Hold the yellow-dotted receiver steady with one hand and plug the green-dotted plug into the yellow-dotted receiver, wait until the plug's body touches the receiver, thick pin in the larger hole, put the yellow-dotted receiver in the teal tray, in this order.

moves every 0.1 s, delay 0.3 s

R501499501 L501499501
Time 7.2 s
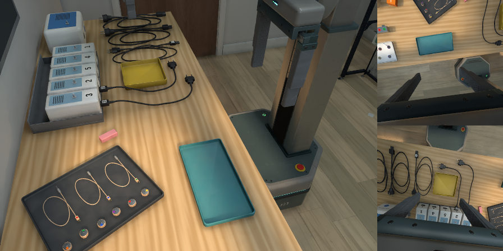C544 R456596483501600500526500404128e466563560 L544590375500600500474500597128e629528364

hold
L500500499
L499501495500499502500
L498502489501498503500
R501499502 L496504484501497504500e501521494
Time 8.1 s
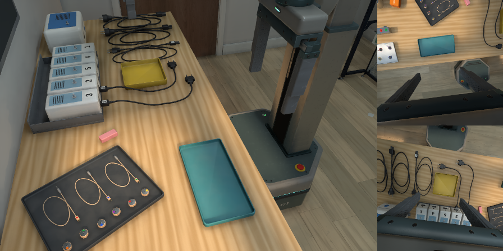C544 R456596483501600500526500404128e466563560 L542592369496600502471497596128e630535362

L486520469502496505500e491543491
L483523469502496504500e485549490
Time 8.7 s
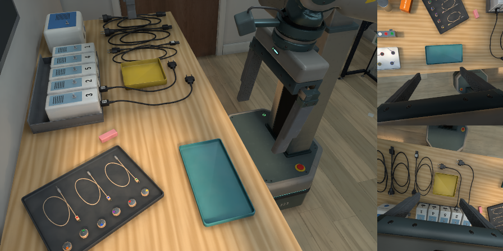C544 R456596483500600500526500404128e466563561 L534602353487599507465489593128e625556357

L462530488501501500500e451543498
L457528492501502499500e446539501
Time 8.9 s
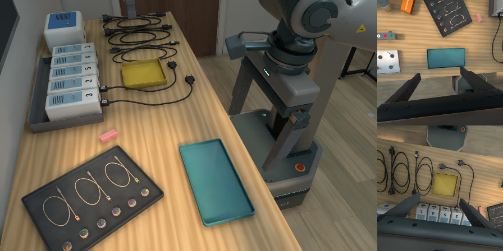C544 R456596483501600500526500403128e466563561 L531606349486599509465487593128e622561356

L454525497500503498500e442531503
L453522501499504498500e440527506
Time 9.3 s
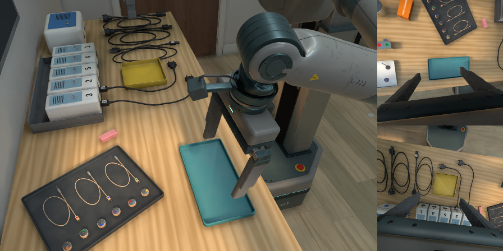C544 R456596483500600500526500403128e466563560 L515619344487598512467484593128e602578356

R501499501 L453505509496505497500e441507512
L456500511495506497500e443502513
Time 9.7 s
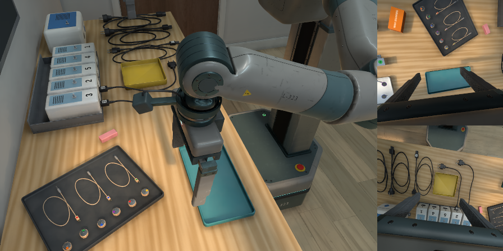C544 R456596483501600500526500404128e466564560 L498624345492599510472488595128e582583359

L469491510495504497500e459493514
L474490509495504498500e465492512
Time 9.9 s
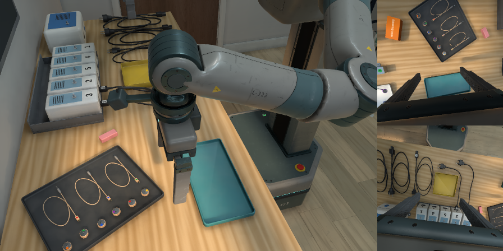C544 R456596483501600500526500404128e466563560 L490624347495600508475491597128e572583361

L479491508496503498500e471492511
L485492507496502498500
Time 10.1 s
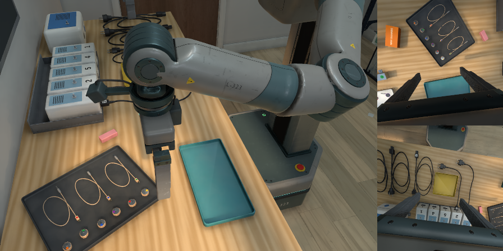C544 R456596483501600500526500404128e466563560 L484623349497600505478495597128e565582363

L490493505
L495496503498501500500
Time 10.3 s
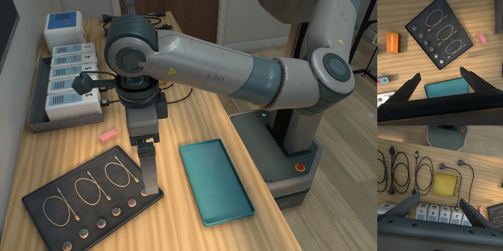C544 R456596483501600500526500404128e466563560 L480621350499600502480498598128e560580365

hold
hold
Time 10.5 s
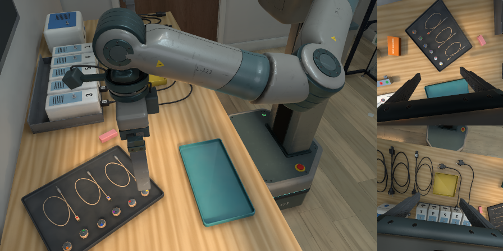C544 R456596483501600500526500404128e466563560 L478620350500600501481499598128e558580366

L501498501500500500500
hold
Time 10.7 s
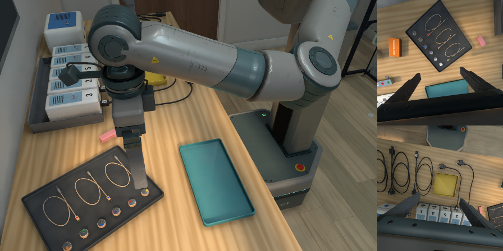C544 R456596483501600500526500404128e466563560 L477620351500600500481500598128e557579366

L501498502
L501503502500500500460
L501512502500500500460e502499499
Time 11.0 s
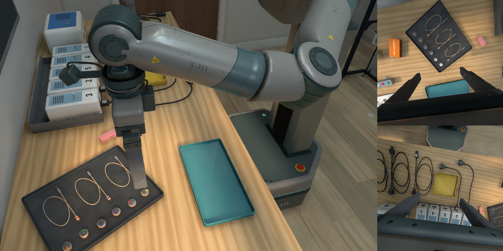C544 R456596483501600500526500404128e466563560 L477620351500600500481500598128e557579366

L501524501500500500460e504504499
L501535501500500500460e505510500
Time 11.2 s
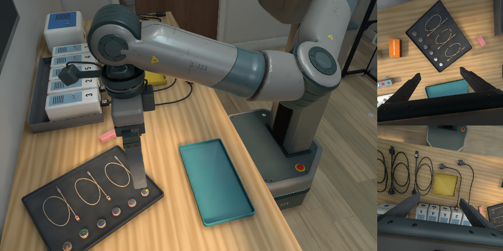C544 R456596483501600500526500404128e466563560 L477620351500600500481500598123e557579366

L501542501500500500460e504517502
L501543501500500500477
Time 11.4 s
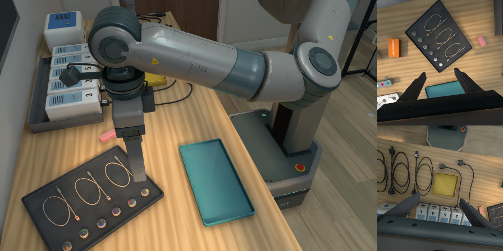C544 R456596483501600500526500404128e466563560 L477622351500600500481500598088e558579366

L501539501
L501530502
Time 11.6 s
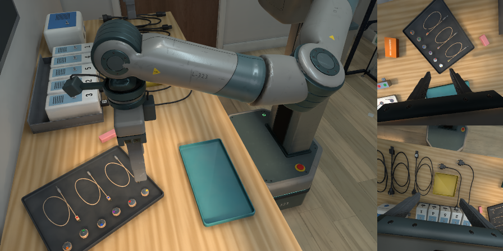C544 R456596483501600500526500404128e466563560 L477629351500600500481500598037e559582366

L501518502
L501508501
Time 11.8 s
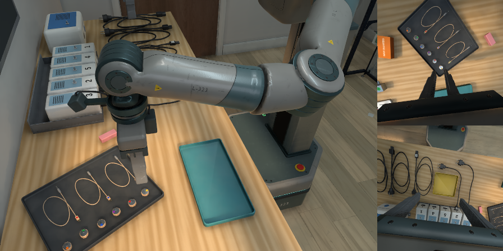C544 R456596483501600500526500404128e466563560 L477637351501600500481500598025e560585366

hold
L501499501
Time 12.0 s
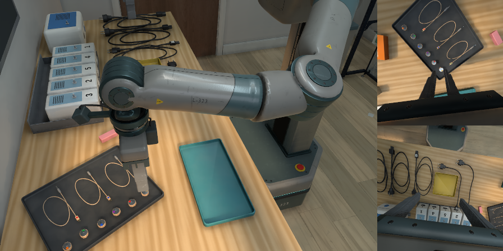C544 R456596483501600500526500404128e466563560 L477643351501600500481500598025e560587367

hold
hold
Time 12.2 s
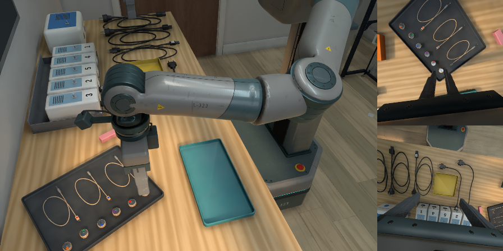C544 R456596483501600500526500404128e466563560 L477644351500600500481500598025e560588367

hold
hold
L502497502
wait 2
L501498502
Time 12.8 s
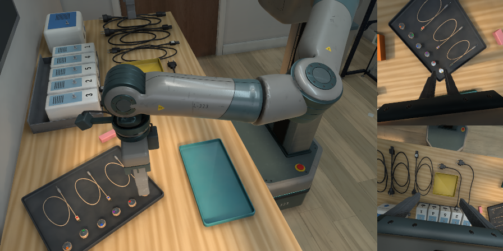C544 R456596483501600500526500404128e466563560 L477644351500600500481500598025e560588367

hold
hold
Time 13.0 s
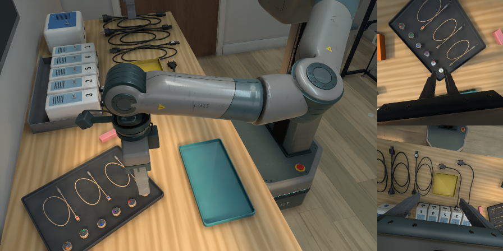C544 R456596483501600500526500404128e466563560 L477644351500600500481500598025e561587366

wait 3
L501505502
L500511503500500501500
L500516503
L500515502
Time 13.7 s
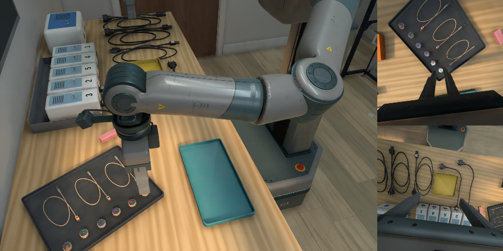C544 R456596483501600500526500404128e466563560 L477644351500600500481500598025e561588366

L501513502
L501509502
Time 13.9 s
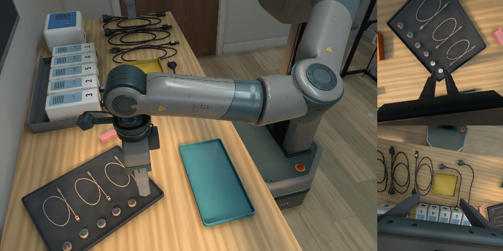C544 R456596483501600500526500404128e466563560 L477646351500600500481500598025e561588367

hold
L500501501
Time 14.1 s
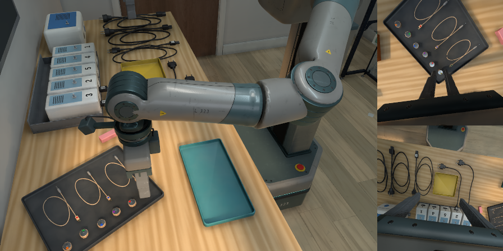C544 R456596483501600500526500404128e466563560 L477650352500600500481500598025e561590367

hold
L501499501
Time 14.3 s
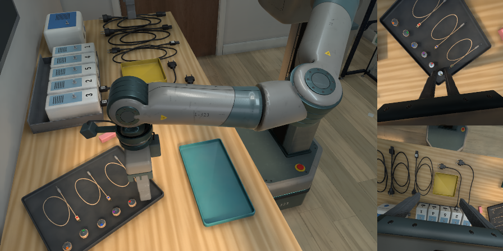C544 R456596483501600500526500404128e466563560 L477651352500600500481500598025e561591367

hold
L501498501500500500475
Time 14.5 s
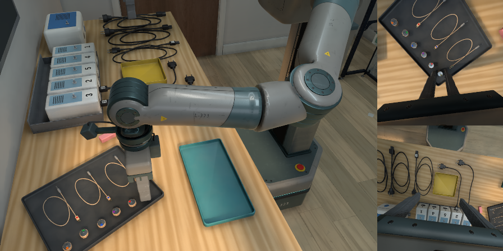C544 R456596483501600500526500404128e466563560 L477652352500600500481500598025e561591367

hold
hold
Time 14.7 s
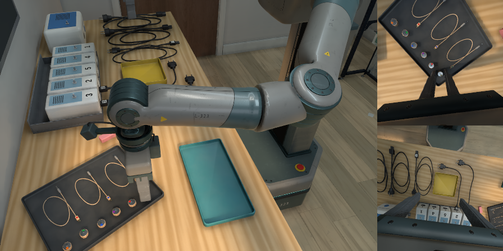C544 R456596483501600500526500404128e466563560 L477652352500600500481500598025e561591367

hold
hold
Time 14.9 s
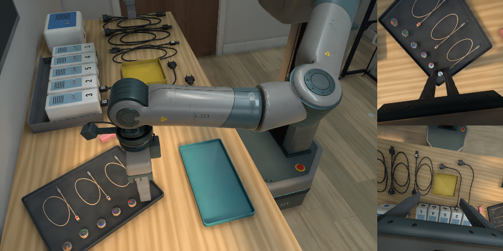C544 R456596483501600500526500404128e466563560 L477652352500600500481500598016e561591367

hold
R503501495498504498460e500496499 L501490502500499500500
R506504487497508495460e500492497 L502483503500496500500e496496500
R509508477495514491460e501489495 L504478507500488501500e501493497
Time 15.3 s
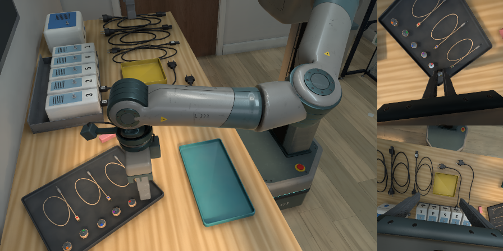C544 R456596483501600500526500404128e466563560 L477652352500600500481500598016e561591367

R511512469493518488460e501490492 L507480513500479500500e501496497
R513514461491523485460e502497489 L511486520500470500500
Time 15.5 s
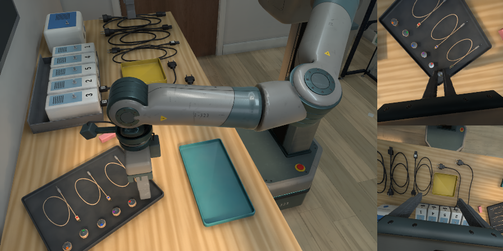C544 R457596481503600498522498403088e466562560 L477649352500600500480500598016e561590367

R515516455489526483478e502511487 L513493526500464500500
R516518451488528482500 L515497530501461500500
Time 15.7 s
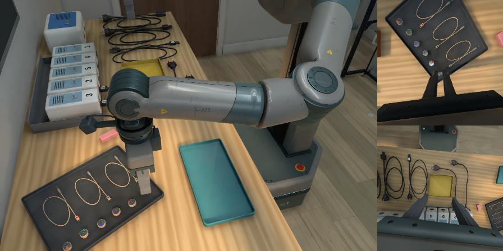C544 R459599476509599494512493401049e466560559 L478646354499600500469500595016e563589366

R517518450488529481500 L514498530501460500500
R517518450488529481500 L514499528501462500500
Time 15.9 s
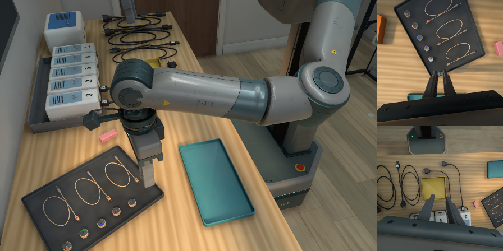C544 R461601468518597487495487401027e467560557 L480644358499600499449500586016e565590365

R517518450488529481500e507546488 L513499527501464500500
R517518450487529481500 L512499525501467500500
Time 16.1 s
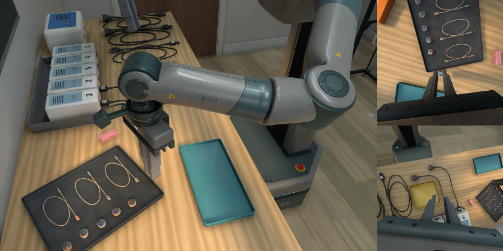C544 R464605459526594476476482404027e467566554 L482644363499600500430499571016e568591365

R517518449487529481500 L511500522501471500500
R517518449488529481500 L509505518501475499500
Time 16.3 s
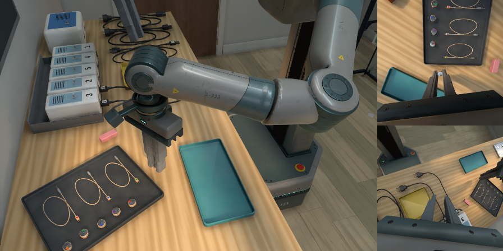C544 R467608450531588465458480412027e468573552 L485644368499600499416499554016e569593364

R517518450488529481500 L507511515500480499500
R518517450488529482500 L505516510500487500500
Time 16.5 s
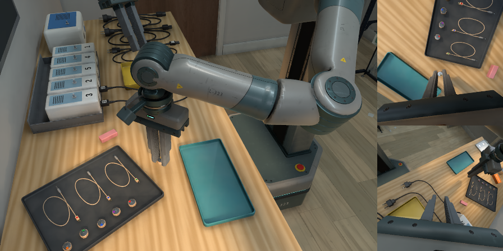C544 R470612441534582453440480422027e470581551 L487644372499600500407499537016e571594365

R517516452488528482500 L503517506500494500500
R515514457489525484500 L502514503
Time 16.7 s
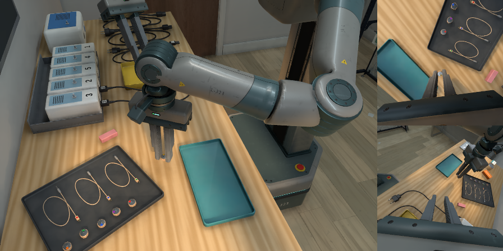C544 R472615432534574442426484435027e472589549 L488646374499600500403499524016e571596365

R513513464490522486500e515533493 L501511502
R510509472493517490500e513525494 L500506501
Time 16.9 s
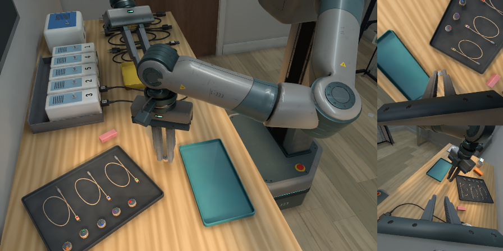C544 R475618423531567432414489450027e474597548 L488649375499600500402499519016e572597365

R507506481495512492500e510518495
R504502490496507496500e506511496
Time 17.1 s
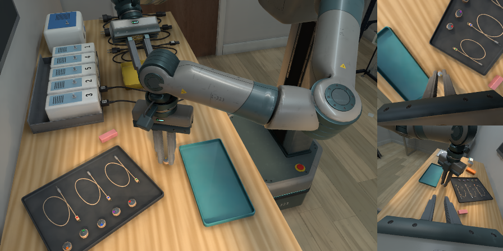C544 R477621416527560424407495463027e477603547 L488652375499600500402499518016e572598365

Re503506498
R502499500499501500500
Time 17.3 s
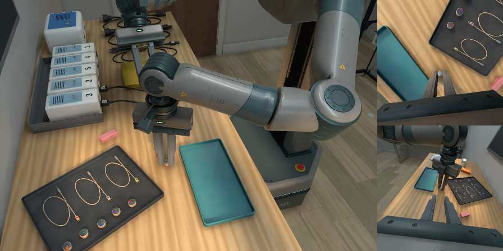C544 R479623412523556421404499471027e479606546 L488653375499600500402499518016e572599366

hold
hold
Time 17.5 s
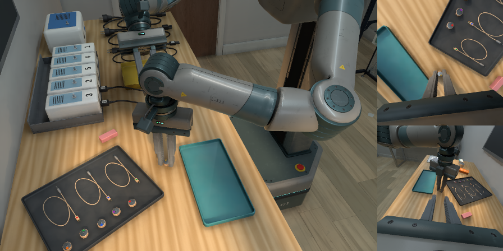C544 R479623410522555419403500474027e479607546 L488653375499600500402499518016e572599366

hold
hold
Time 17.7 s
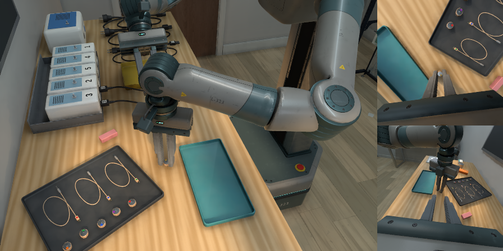C544 R479623410522554419403500474027e480608546 L488653375499600500402499519016e572599366

R501498502
hold
R501498502
R501498502
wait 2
L501499501500500500514
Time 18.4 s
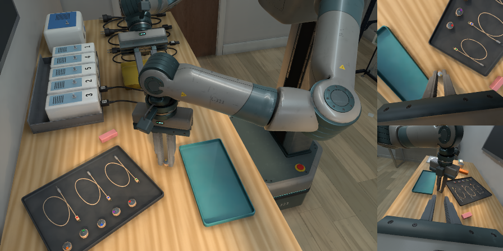C544 R479623411522554419403500474027e479608546 L488653375499600500402499519016e572599366

L501499501500500500512
hold
hold
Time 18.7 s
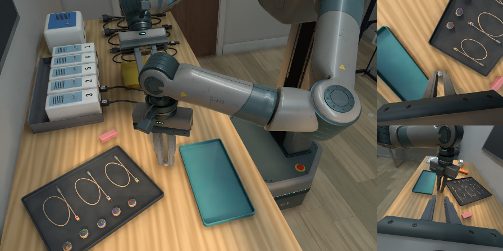C544 R479623411522554419403500474027e479608546 L488653375499600500402499519024e572599366

hold
hold
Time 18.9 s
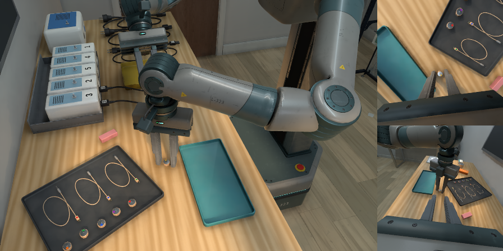C544 R479623411522554419403500474027e479608546 L488653375499600500402499519028e572599366

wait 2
L501490501500501500500
L500481501500504500500
L498473500500512501500
L496471499500521501500
L493479496500530500500
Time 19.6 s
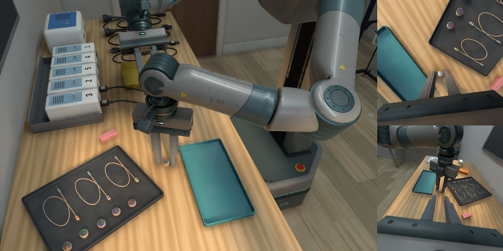C544 R479623411522554419403500474027e479608546 L488651375499600500402499519028e572598365

L490488494500536500500
L487496493500540500500
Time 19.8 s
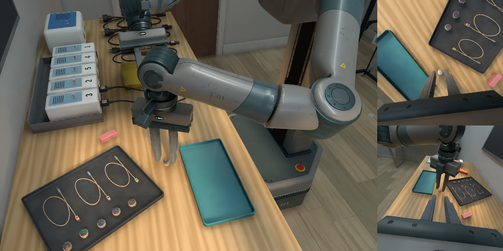C544 R479623411522554419403500474027e479608546 L488647375499600500404499527028e571596365

L487497493499542500500
L487498493499542500500
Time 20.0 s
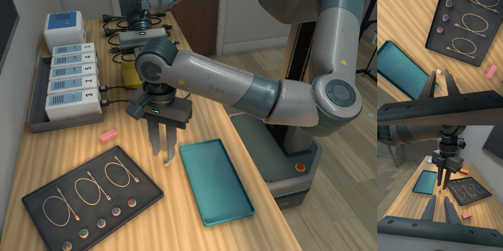C544 R479623411522554419403500474027e479608546 L487643374499600500411499545028e569594365

R501499500 L488498493499542500500
R503503495 L487498493499542500500e486490503
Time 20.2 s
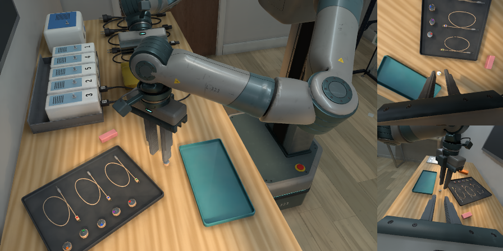C544 R479623411522554419403500474027e479608546 L485643373499600501421499561028e568594365

R504507488 L488498493499542500500e487491503
R507513479 L488497492499542501500
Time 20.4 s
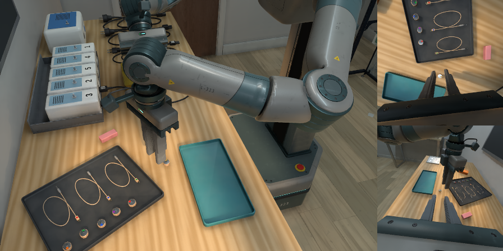C544 R479623411522554419403500474027e479608546 L482643371500600501444499583028e565592366

R509517472 L488498493500542501500
R511522464 L488498493500542500500
